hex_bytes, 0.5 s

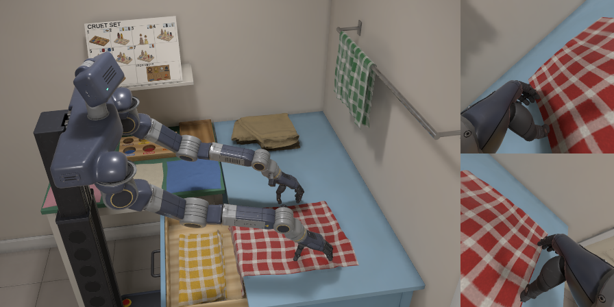R 237 1286 1195, 0 100 0, 99 0 17, 96, tips 15 -12 123, 21 106 124, 4 107 125, -12 107 122, -28 102 103. L 187 1286 1506, 0 100 0, -100 0 -10, 59, tips 15 -10 124, 21 -83 126, 4 -84 125, -12 -84 122, -28 -86 109. Base. Camera 2117, -3 57 82, 100 4 0

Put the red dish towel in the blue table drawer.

7F07FB8648008008003D98008C981280070281C7F873980080374B8007FF73384D8067CE85E80080080062E800800800800800800800800800800800800800800800800800800
